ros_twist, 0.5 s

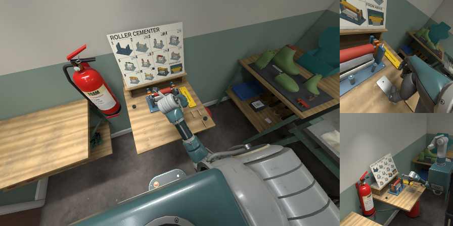R 476 -191 114, 18 1 -98, 45 -89 7, 33, tips 15 14 108, 15 79 109, 6 43 74, -10 40 65, -21 39 59. Base. Head -19 59. Camera 116 -24 689, 48 -16 -86, -32 -95 0

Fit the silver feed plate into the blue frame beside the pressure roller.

twist: {linear: {x: -0.035, y: -0.014, z: -0.071}, angular: {x: 0.21, y: -0.36, z: -0.50}}
gripper: {position: 0.033}
thumb: {thumb_x: 0.000, thumb_y: 0.000, thumb_z: 0.000}
index: {index_x: 0.000, index_y: 0.000, index_z: 0.000}
middle: {middle_x: 0.000, middle_y: 0.000, middle_z: 0.000}
ring: {ring_x: 0.000, ring_y: 0.000, ring_z: 0.000}
little: {little_x: 0.000, little_y: 0.000, little_z: 0.000}
cmd_vel: {linear: {x: 0.000, y: 0.000}, angular: {z: 0.000}}
head: {pan: 0.00, tilt: 0.00}
